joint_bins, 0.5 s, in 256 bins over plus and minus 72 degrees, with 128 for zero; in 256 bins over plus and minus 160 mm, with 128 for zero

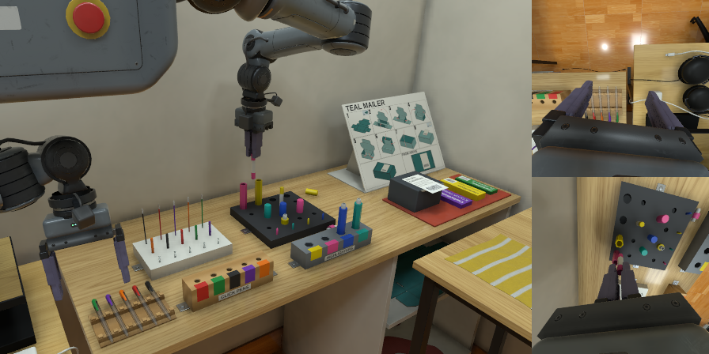R joints 33 71 -48 96 -78 -18 -15, 392 -468 195, 0 0 -100, -85 -52 0, 11. L joints -25 20 -68 127 -10 -101 76, -11 -12 170, -24 -6 -97, 4 100 -7, 94. Torso joints 584. Base. Camera -661 -22 624, 83 -38 -40, -41 -91 2

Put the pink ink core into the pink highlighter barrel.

139 125 112 130 131 127 123 21 128 128 128 128 128 128 128 255 128 128 128 128
